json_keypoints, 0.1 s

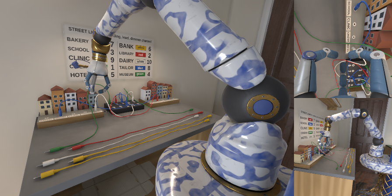R 595 198 136, 10 15 -98, 87 -49 1, 28, tips 0 -22 132, 19 11 132, -19 11 133. Base. Camera -44 341 279, 80 -55 -25, -56 -83 4
{"arm": {"points": [583.3, 180.4, 254.5, 573.8, 209.5, 136.0, 615.8, 186.1, 136.7], "thumb": [0.0, -21.8, 132.4], "index": [19.1, 11.1, 132.3], "middle": [-19.2, 11.4, 132.5]}, "base": [0.0, 0.0, 0.000]}

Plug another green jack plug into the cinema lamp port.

{"arm": {"points": [541.5, 214.4, 250.2, 531.7, 252.4, 134.3, 566.3, 219.5, 130.5], "thumb": [0.0, -21.7, 132.4], "index": [19.4, 11.5, 132.4], "middle": [-19.6, 11.2, 132.6]}}
